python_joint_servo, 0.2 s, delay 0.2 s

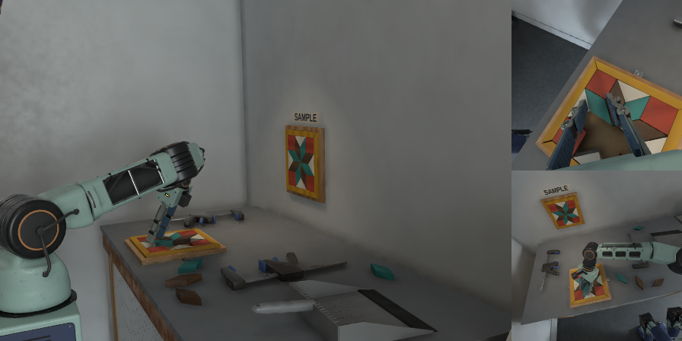R joints -19 78 75 55 -45 73 -68, 403 563 49, -33 34 -88, 71 70 0, 44. Torso joints 306. Base. Camera 17 -1041 472, 41 90 -14, 91 -42 -3
arm.servo_j([-0.336, 1.353, 1.302, 0.953, -0.782, 1.279, -1.190])
arm.gripper.move(0.044)
torso.move(0.306)
base.move(0.000, 0.000, 0.000)

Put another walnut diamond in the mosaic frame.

arm.servo_j([-0.283, 1.296, 1.294, 1.052, -0.774, 1.239, -1.098])
